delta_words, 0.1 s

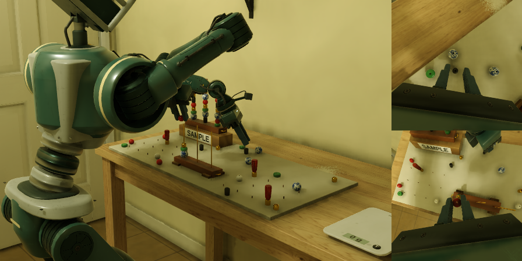R -49 411 1678, 22 86 45, 91 -1 -42, 20. L 173 527 1793, 49 87 -10, -19 0 -98, 31. Base. Camera 590, 0 26 96, 100 1 0

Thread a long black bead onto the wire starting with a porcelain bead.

R down 5 tipaway 0 close 4 L down 1 away 1 tipaway 0 B500500500
